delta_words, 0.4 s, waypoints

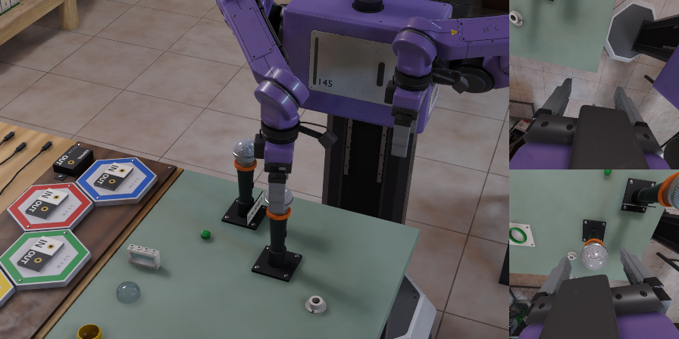R 49 927 1215, 0 100 0, 10 0 99, 94. L 297 886 1329, 0 100 0, 35 0 94, 80. Camera 1118, 0 59 81, 100 0 0

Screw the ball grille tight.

R left 34 up 60 away 51 tipaway 0 L away 1
